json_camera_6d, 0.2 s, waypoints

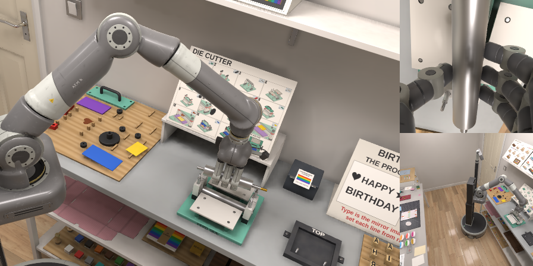R 94 142 1257, -12 72 68, -32 62 -71, 30, tips 0 -27 175, 30 26 178, 0 26 178, -30 26 178. Camera 1011, 15 -78 -60
{"arm": {"position": [0.094, 0.142, 1.257], "rotation": [0.940, 0.306, -0.153, -0.319, 0.623, -0.714], "gripper": 0.030, "thumb": [0.000, -0.027, 0.175], "index": [0.030, 0.026, 0.178], "middle": [0.000, 0.026, 0.178], "ring": [-0.030, 0.026, 0.178]}}

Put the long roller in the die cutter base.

{"arm": {"position": [0.096, 0.164, 1.268], "rotation": [0.896, 0.364, -0.255, -0.432, 0.582, -0.688], "gripper": 0.015, "thumb": [0.000, -0.003, 0.165], "index": [0.030, 0.012, 0.173], "middle": [0.000, 0.013, 0.173], "ring": [-0.030, 0.013, 0.174]}}
